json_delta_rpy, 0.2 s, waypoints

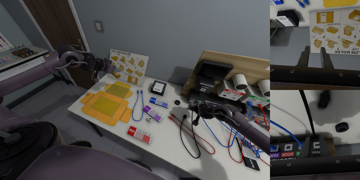R 642 -209 78, 64 -1 -77, 2 100 0, 19. L 554 353 313, 76 -20 -62, 26 97 0, 25. Base. Head 24 46. Camera 129 34 658, 63 28 -72, 41 -91 0

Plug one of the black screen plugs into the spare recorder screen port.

{"right": {"position": {"x": 40.2, "y": 3.5, "z": -5.8}, "rotation": {"roll": -0.2, "pitch": 0.1, "yaw": 0.7}, "grip": 0.00}, "left": {"position": {"x": -0.4, "y": -0.6, "z": 0.9}, "rotation": {"roll": 0.2, "pitch": 0.1, "yaw": 0.2}}, "base": {"forward": 0.1, "left": 0.0, "turn_left": 0.0}, "head": {"pan": -0.4, "tilt": 0.0}}
